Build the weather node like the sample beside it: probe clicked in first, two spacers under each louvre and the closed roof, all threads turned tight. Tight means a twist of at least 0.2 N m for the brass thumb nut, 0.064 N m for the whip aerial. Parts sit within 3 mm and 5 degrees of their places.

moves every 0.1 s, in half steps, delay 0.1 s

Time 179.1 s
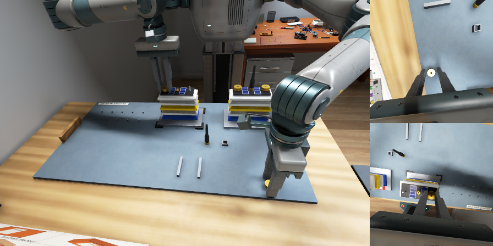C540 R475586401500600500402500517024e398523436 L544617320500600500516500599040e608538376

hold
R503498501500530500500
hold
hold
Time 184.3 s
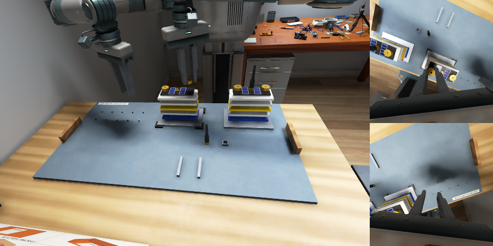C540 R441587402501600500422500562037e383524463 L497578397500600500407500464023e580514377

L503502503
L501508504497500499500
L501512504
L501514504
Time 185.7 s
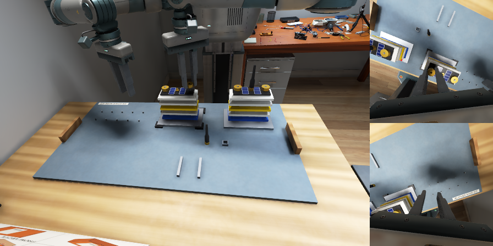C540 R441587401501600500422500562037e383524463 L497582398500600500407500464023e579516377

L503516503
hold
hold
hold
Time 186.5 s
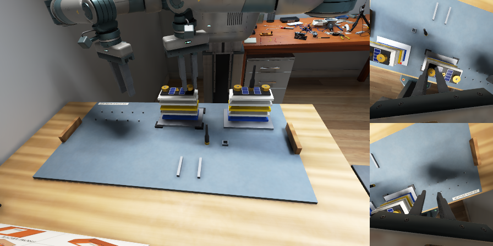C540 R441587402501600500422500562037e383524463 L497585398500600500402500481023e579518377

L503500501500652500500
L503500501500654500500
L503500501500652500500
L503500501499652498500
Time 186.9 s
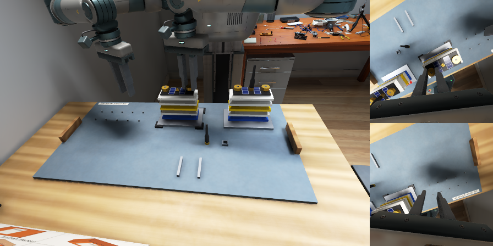C540 R441586401501600500422500562037e383524463 L497585398500600500418500557023e579518377

L503500501499652498500
L503500501500652500500
L503500501500652500500
L503500501500652500500
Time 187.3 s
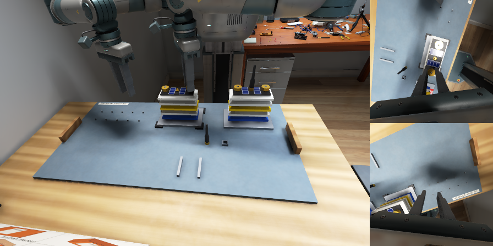C540 R441587402501600500422500562037e383524463 L497585398500600500486500599023e579520377

L503500501499654498500e500500500
L503500501500654500500
L503500501500652500500
L503500501500652500500
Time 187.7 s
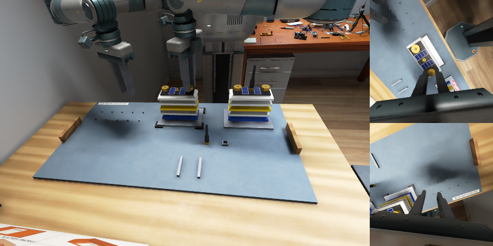C540 R441587402501600500422500562037e383524463 L497585398500600500564500577023e579521377

L503500501498652501500
L503500501498652501500
L503500501500652500500e500500500
L503500501500652500500
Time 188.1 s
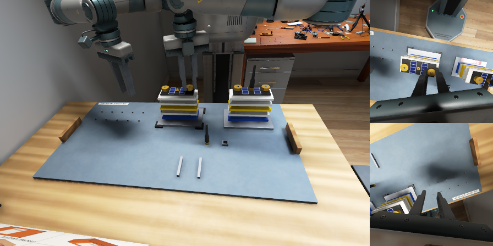C540 R441586402501600500422500562037e383524463 L497585398500600500600500506023e579522377

L503500501500654500500
L503500501500654500500
L503500501500654500500
L503500501500652500500
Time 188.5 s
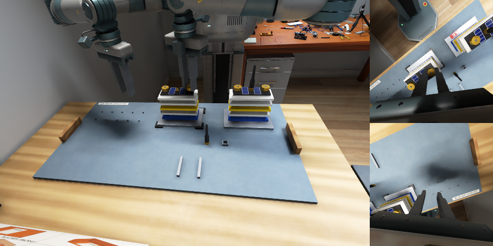C540 R441587402501600500422500562037e383524463 L497585398500600500571500430023e579522377

L503500501500648500500e500500500
L503500501500614500500
L503500501500570500500
hold
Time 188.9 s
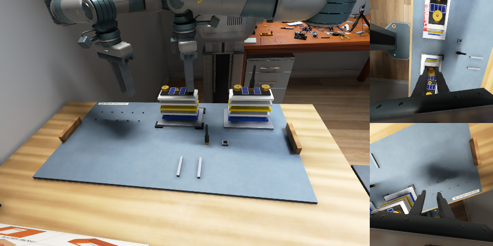C540 R441586401501600500422500562037e383524463 L497585398500600500501500400023e579522377

hold
hold
hold
L503500501498500501510
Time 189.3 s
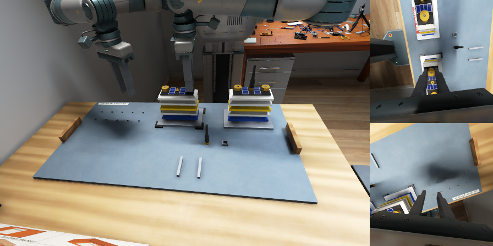C540 R441587402501600500422500562037e383524463 L497585398500600500487500401023e579522377

hold
hold
hold
L503498503500482500500
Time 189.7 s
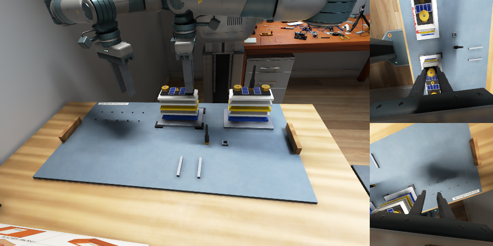C540 R441587401501600500422500562037e383524463 L497585398500600499487499401033e579522377

L503496501500438500500
L501496502500394500500
L501496502500362500500
L501498502501350502500
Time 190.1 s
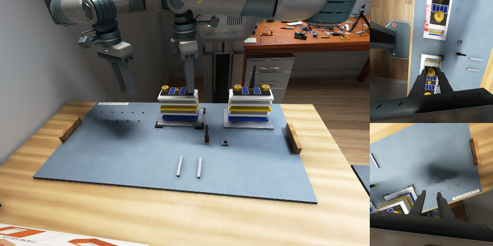C540 R441587402501600500422500562037e383524463 L497585398500600500521500402033e579522377

L503498503501344502500
L503498501499344503500e500498500
L503498503500342500500
L503498501500342500500
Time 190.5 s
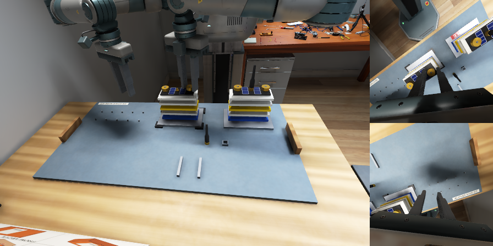C540 R441586401501600500422500562037e383524463 L497585398500600500587500450033e579523377

L501498504500342500500
L503498501500344500500e498492501
L503498501500344500500
L503498501500344500500
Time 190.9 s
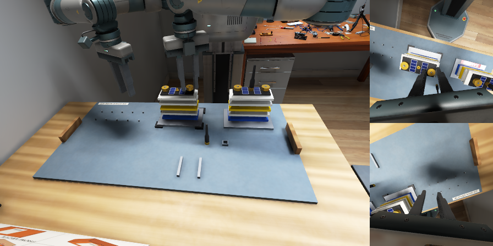C540 R441587402501600500422500562037e383524463 L497585398500600500595500533033e579522377

L503498503500342500500
L503498503500342500500
L503498503500342500500
L503498501498344501500e500494500
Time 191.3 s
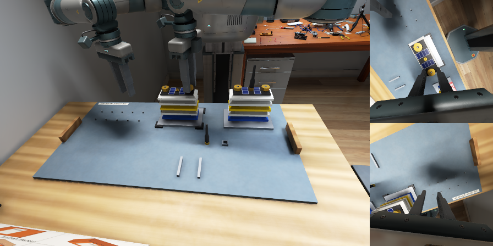C540 R441587402501600500422500562037e383524463 L497585398500600500537500593033e579521377

L503498501498344501500
L503498501500344500500
L501498504501342502500
L501498502501342502500e498494501
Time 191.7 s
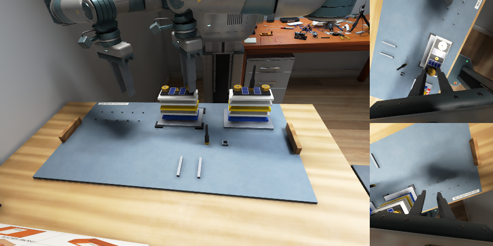C540 R441587402501600500422500562037e383524463 L497585398500600500455501589033e579520377

L501498502500342500500
L503498501500344500500
L503498503500344500500
L503498501498344501500e498494501
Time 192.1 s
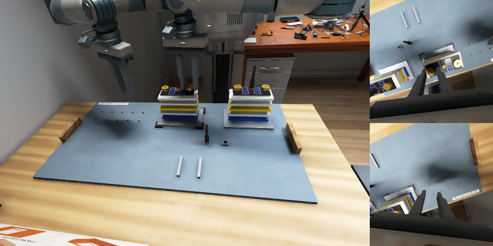C540 R441587401501600500422500562037e383524463 L497585398500600500406500535033e579519377

L503498501498342501500
L503498501499342503500
L503498501501350502500e500492500
L503498503501390502500
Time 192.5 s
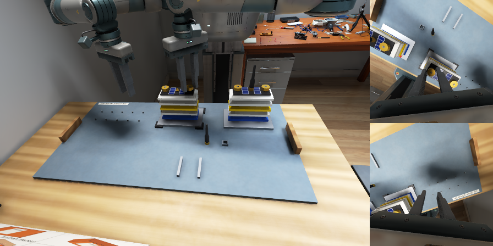C540 R441587402501600500422500562037e383524463 L497585398500600499418500443033e579518377

L503498503500438500482
hold
hold
L503500501500498500500
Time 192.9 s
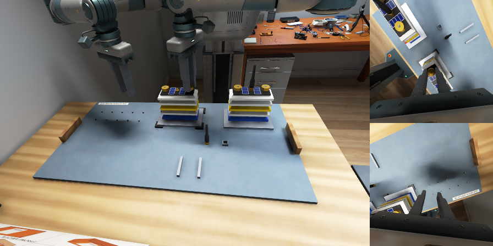C540 R441587401501600500422500562037e383523463 L497585398500600500444500417025e579516377

L503500501500506500500
L503500501500546500500
L503500501500594500500
L503500501500632500500
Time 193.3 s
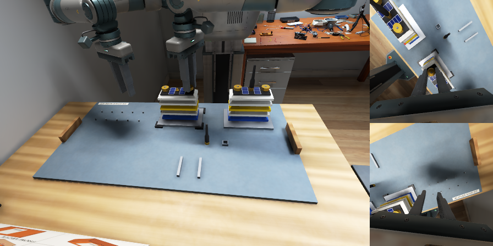C540 R441587402501600500422500562037e383523463 L497585398500600500436500423025e579516377

L503500501500650500500
L503500501500656500500
L503500503500658500500
L503500503500658500500e498504501
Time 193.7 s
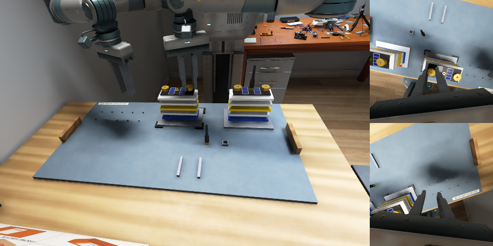C540 R441587402501600500422500562037e383523463 L497585398500600500400500492025e579518377

L503500503500656500500
L503500503499656498500
L503500503499658498500
L503500503499658498500
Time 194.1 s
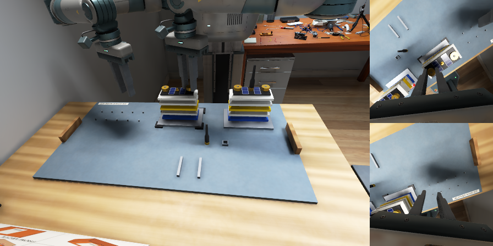C540 R440587402501600500422500562037e383524463 L497585398500600500428500569025e579519377

L503500503499658498500
L503500503499656498500
L503500501499656498500e500502500
L504500500499658498500
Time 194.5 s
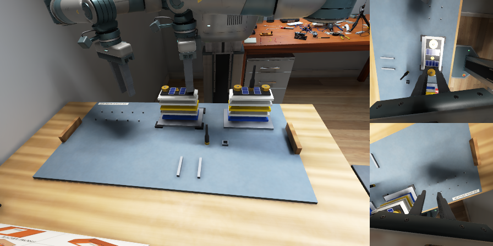C540 R441587401501600500422500562037e383524463 L497585398500600500505500600025e579521377

L504500500500658500500
L504500500500658500500
L504500500500656500500
L504500500499656498500e496504500
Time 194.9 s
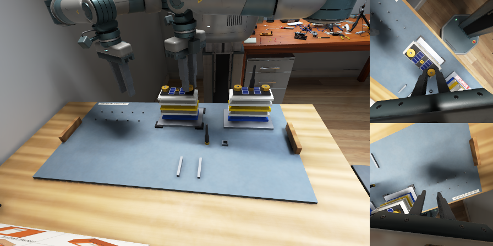C540 R441586402501600500422500562037e383524463 L497585398500600500579500561025e579521377

L503500501499658498500
L503500501499658498500
L503500501500658500500
L503500501500656500500
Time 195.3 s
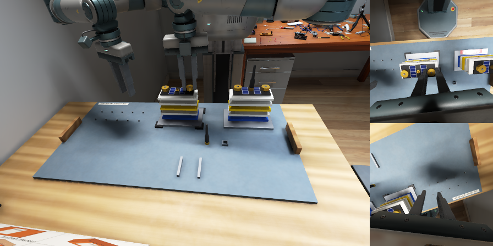C540 R441587402501600500422500562037e383523463 L497585398500600500598500481025e579522377

L503500501500656500500
L503500501500658500500
L503500501500658500500
L503500501500656500500
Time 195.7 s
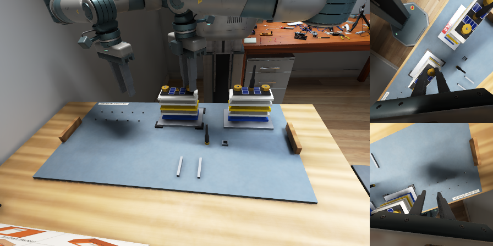C540 R441587402501600500422500562037e383523463 L497585398500600500550500413025e579523377

L503500501500624500500
L503500501500576500500
hold
L503500501500512500500
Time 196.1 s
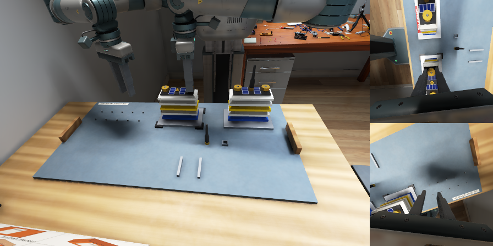C540 R441587402501600500422500562037e383523463 L497585398500600500490500401025e579523377

hold
hold
hold
L503500501500498500510
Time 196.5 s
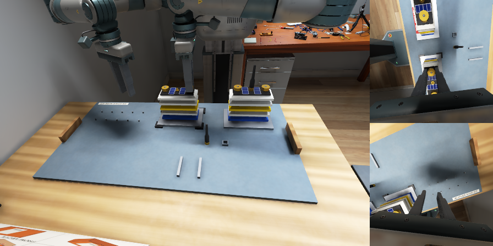C540 R441587402501600500422500562037e383523463 L497585398500600500486500401025e579523377

L503500501500498500508
hold
hold
L501496504500486500500
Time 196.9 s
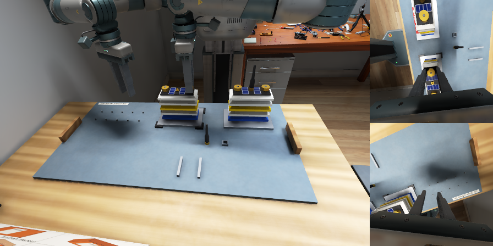C540 R441587401501600500422500562037e383523463 L497585398500600500487500401033e579524377

L501496504500444500500
L501498502498398501500
L503498501498364501500
L503498501498350501500
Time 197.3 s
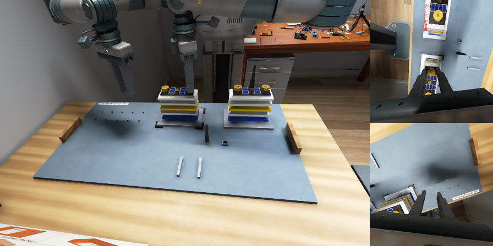C540 R441587402501600500422500562037e383523463 L497585398500600500519500402033e579524377

L503498501500344500500
L503498501500342500500e500502500
L503500501501342502500
L501498504498344501500
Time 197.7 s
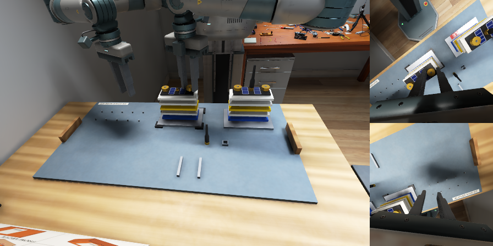C540 R441586401501600500422500562037e383523463 L497585398500600500586500448033e579524377

L503500503498344501500e500500500
L501498504500344500500
L503498501500342500500
L503498501501342502500
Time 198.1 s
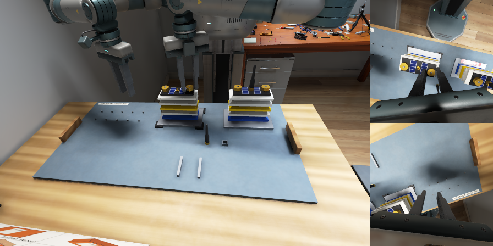C540 R441586402501600500422500562037e383522463 L497585398500600500595500530033e579524377

Re500502496 L503498501500342500500e500500500
L503498501498342501500
L503498501500344500500
L501498502500344500500
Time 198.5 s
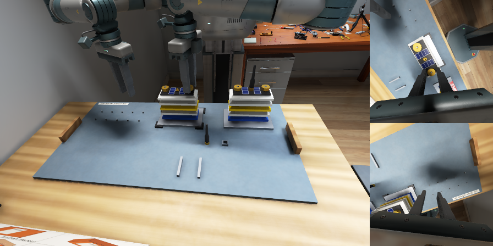C540 R441587401501600500422500562037e383522464 L497585398500600500539500592033e579524377

L503498503501344502500
L503498503500342500500
L503498503500342500500e500502500
L503498501500342500500
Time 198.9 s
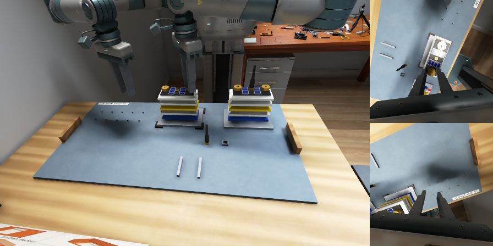C540 R441587401501600500422500562037e383522464 L497585398500600500457500590033e579525377

L501498502498342501500
L501498502498342501500
L503498501498344501500e500504500
L503498503501344502500
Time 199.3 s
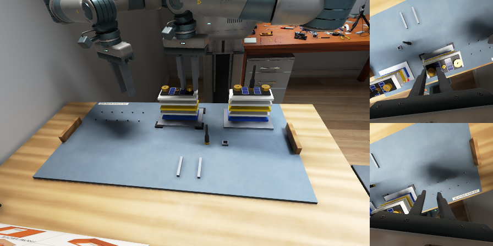C540 R441587402501600500422500562037e383522464 L497585398500600499403501526033e579525377

L503498503501344502500
L503498503501342502500e500500500
L503498501500348500500
L503498501500386500500
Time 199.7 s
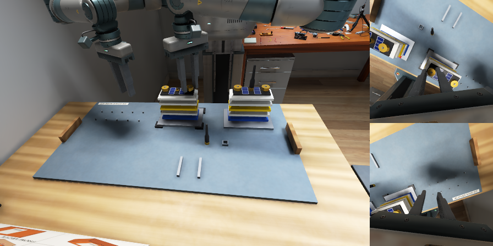C540 R441587401501600500422500562037e383522464 L497585398500600500411500454033e579526377

L503498501500432500482
hold
hold
hold
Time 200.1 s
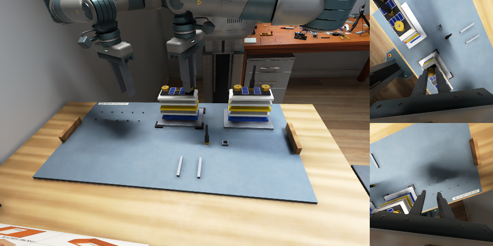C540 R441587402501600500422500562037e383522464 L497585398501600500444500417025e579525377

L503498501498504501500
L503498501498542501500
L503498501500590500500
L503498501500630500500
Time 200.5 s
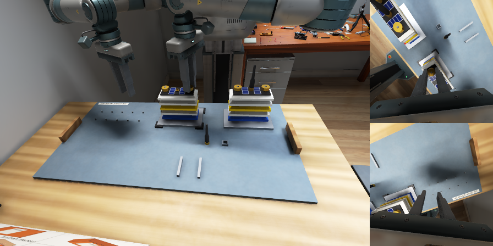C540 R441587402501600500422500562037e383522464 L497585398500600500437500422024e579525377

L503498501500648500500
L503498501500654500500
L503498501500656500500
L503498501500656500500e500496500
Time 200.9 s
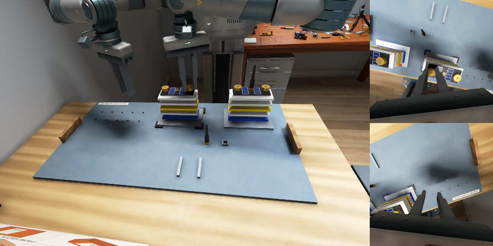C540 R441587402501600500422500562037e383522463 L497585398500600500401500489024e579525377

L503498501500656500500
L503498503500658500500
L503498503500658500500
L503498501499658498500
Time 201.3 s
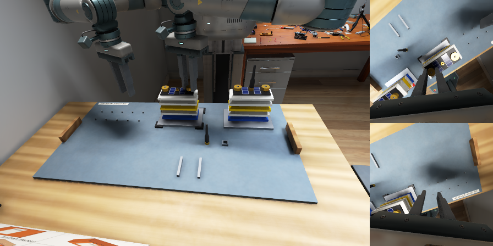C540 R441587402501600500422500562037e383522463 L497585398500600500426500568024e579525377

L503500501499658498500
L503500501499656498500
L503500501500656500500e500496500
L503500501500656500500
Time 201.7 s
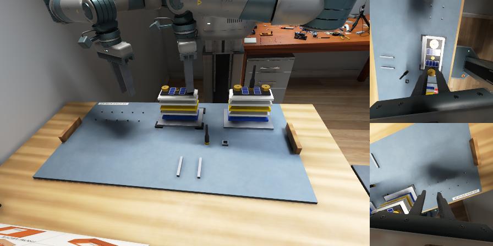C540 R441586402501600500422500562037e383522463 L497585398500600500503500600024e579525377

L503500501500658500500
L503500501500658500500
L503500501500658500500
L503500501500658500500
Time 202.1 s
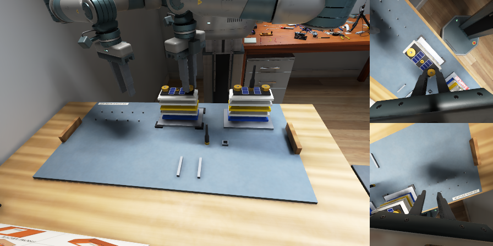C540 R441587402501600500422500562037e383522463 L497585398500600500577500564024e579524377

L503500501500658500500
L503500501500656500500
L503500501500656500500
L503500501500656500500
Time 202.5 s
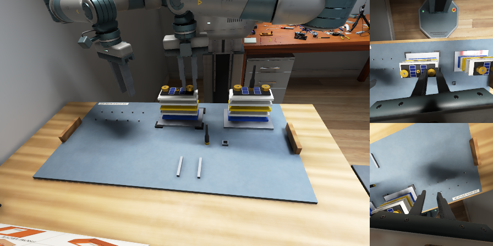C540 R441587402501600500422500562037e383522463 L497585398500600500599500484024e579524377

L503500501500658500500e497492499
L503500501500658500500
L503500501500658500500
L503500501500656500500
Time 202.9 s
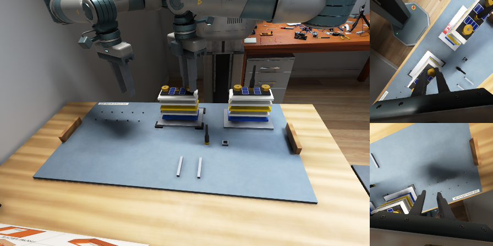C540 R441587402501600500422500562037e383523463 L497585398500600500552500415024e579524377

L503500501500628500500
L503500501500582500500
hold
hold
